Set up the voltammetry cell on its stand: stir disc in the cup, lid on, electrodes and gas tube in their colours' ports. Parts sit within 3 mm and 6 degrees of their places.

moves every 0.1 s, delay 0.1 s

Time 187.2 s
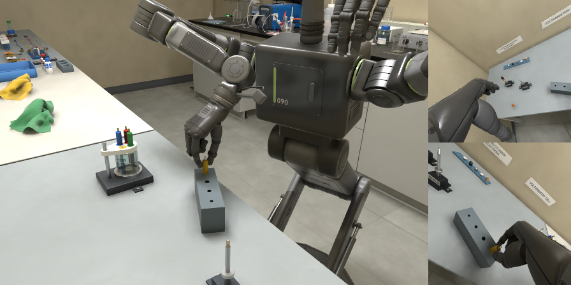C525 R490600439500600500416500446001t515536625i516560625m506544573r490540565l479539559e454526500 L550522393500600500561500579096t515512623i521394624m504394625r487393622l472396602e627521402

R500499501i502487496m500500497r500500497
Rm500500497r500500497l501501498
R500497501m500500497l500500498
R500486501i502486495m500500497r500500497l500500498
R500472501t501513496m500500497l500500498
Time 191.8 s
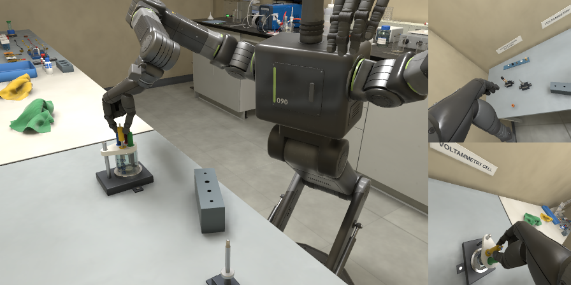C525 R438588454497600500402497521001t515537624i516560625m507545562r490543556l478542551e445525524 L550522393500600500561500579096t515512623i521394624m504394625r487393622l472396602e627521402

R501505501
hold
hold
hold
hold
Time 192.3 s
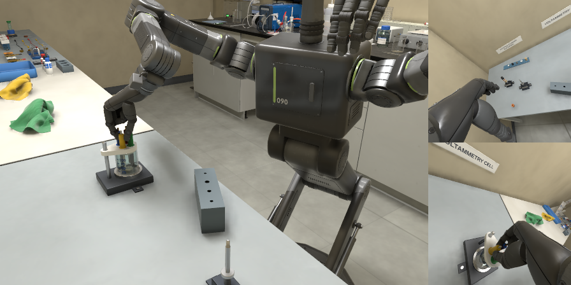C525 R438590454497600500402497521001t515537624i516560625m507545562r490543556l478542551e445526524 L550522394500600500561500579096t515512623i521394624m504394625r487393622l472396602e627521402

R500499501t501507498i501493498
Rt499500500i500499500
Rt500499500i500501500
R500497501t500499500i500501500
R500486501t501498500i500502500e504492502
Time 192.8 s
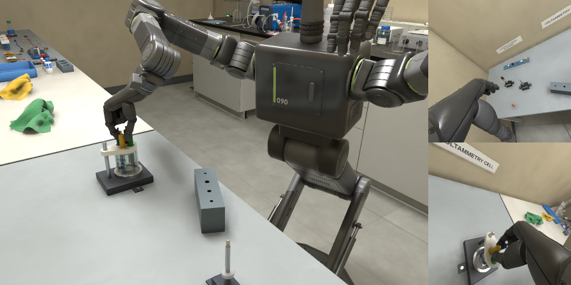C525 R438590454497600500402497521003t515535625i515561625m507545562r490543556l478542551e445526524 L550522393500600500561500579096t515512623i521394624m504394625r487393622l472396602e627521402

R501473502i500503500
R505464508t500496500i500504500
R509462517t500495500i500502500m500500502r500498503l500499501
R514469530m500498507r500498506l501498505
R518478539t500497500m500498508r500498506l501498504
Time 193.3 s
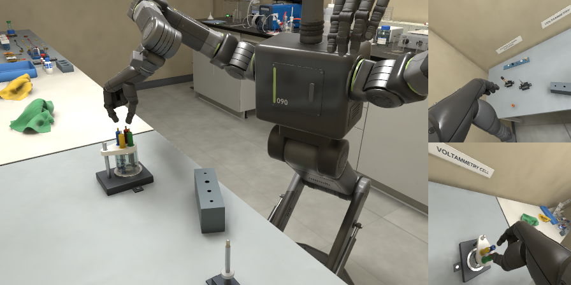C525 R439577457497600500402497521009t515531625i515566625m507545563r490542557l478542551e447520529 L550522393500600500561500579096t515512623i521394624m504394625r487393622l472396602e627521402

R517486537m500499507r500500502l501499506
R513490528m499500505r500500502e502497523
R507495515m500500502r500500502l500500504
R503498505m500500502r500499503l500500502
Rr500500502
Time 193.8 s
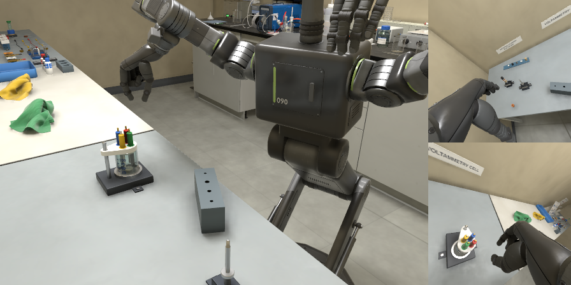C525 R446570473497600500402497520011t515528625i516566625m506543573r490540563l478539558e447518542 L550522394500600500561500579096t515512623i521394624m504394625r487393622l472396602e627521402

Rr500500502
hold
hold
R501499501
hold
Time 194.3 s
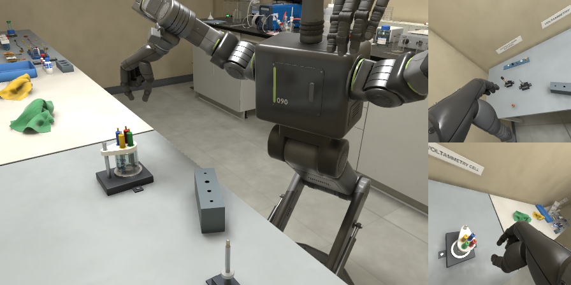C525 R446570473497600500402497521011t515528625i516566625m507543574r490540566l478540559e447518542 L550522394500600500561500579096t515512623i521394624m504394625r487393622l472396602e627521402

hold
hold
hold
hold
hold
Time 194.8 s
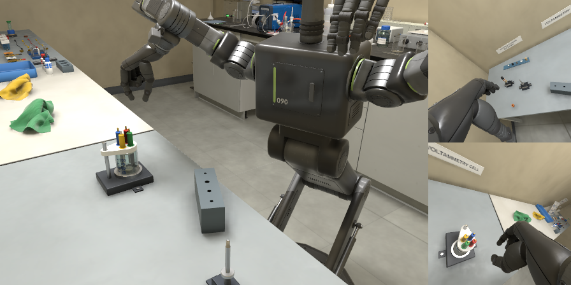C525 R446570473497600500402497521011t515528625i516566625m507543574r490540566l478540559e447518542 L550522394500600500561500579096t515512623i521394624m504394625r487393622l472396602e627521402

done
